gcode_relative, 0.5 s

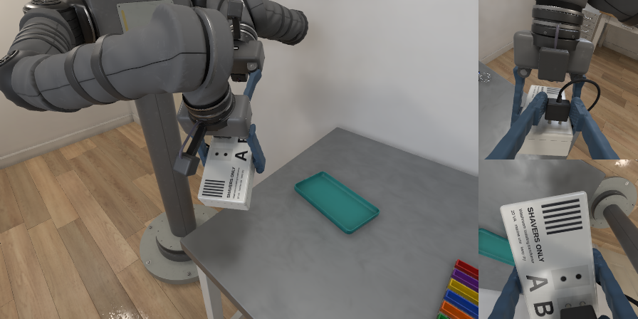R 636 -135 224, -21 39 -90, -82 -57 -6, 89. L 617 -144 304, 44 -68 -59, -86 -51 -5, 34. Camera 934 -385 511, -60 54 -59, 68 74 -2

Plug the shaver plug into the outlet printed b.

T1 G91 G1 X-0.4 Y-0.2 Z-0.3 A-0.4 B0.1 C-0.1 S79.1
T2 G91 G1 X-2.9 Y3.7 Z-8.6 A0.4 B-1.2 C-0.7 S24.5
